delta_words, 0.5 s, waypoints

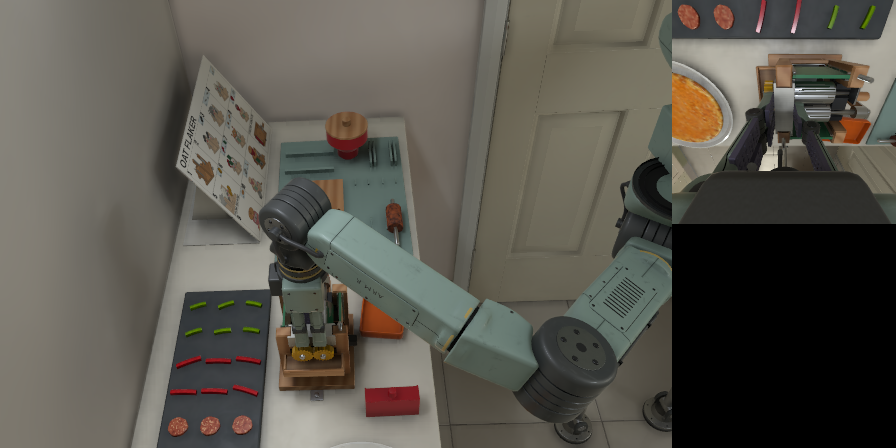R -82 843 586, 0 100 0, 0 0 100, 22. Camera 1728, -4 73 69, 100 5 0

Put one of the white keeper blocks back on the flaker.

R down 2 tipaway 0 open 13
